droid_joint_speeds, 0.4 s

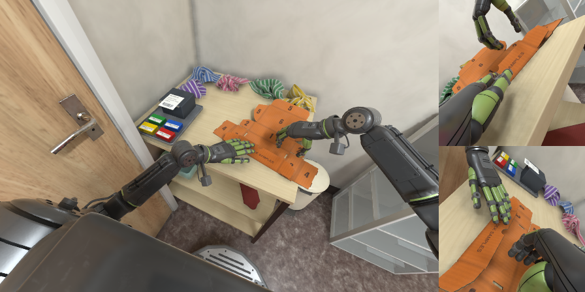R joints 58 32 -55 86 83 -69 -34, 521 -80 860, 2 5 -100, 26 96 6, 57, tips 15 11 125, 21 83 125, 4 84 125, -12 84 121, -27 87 109. L joints 7 30 -23 117 42 -53 -13, 441 107 776, 24 -20 -95, -68 66 -31, 31, tips 56 -104 74, 27 -143 97, 3 -157 98, -17 -146 96, -40 -123 85. Torso joints 372. Base. Camera 91 27 1335, 59 22 -78, 35 -94 0

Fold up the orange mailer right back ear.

[-0.32, 0.44, 0.28, 0.18, 0.12, 0.30, -0.06, 0.39, 0.000, 0.000, 0.000, 0.000, 0.000, 0.000, 0.000, 0.000, 0.000, 0.000, 0.000, 0.000, 0.000, 0.000, 0.000, 0.00, 0.00, 0.00, -0.01, 0.00, 0.01, -0.01, 0.84, 0.000, 0.000, 0.000, 0.000, 0.000, 0.000, 0.002, 0.008, 0.007, -0.002, 0.005, 0.003, 0.000, 0.000, 0.000, 0.000, 0.000, 0.000, 0.000]
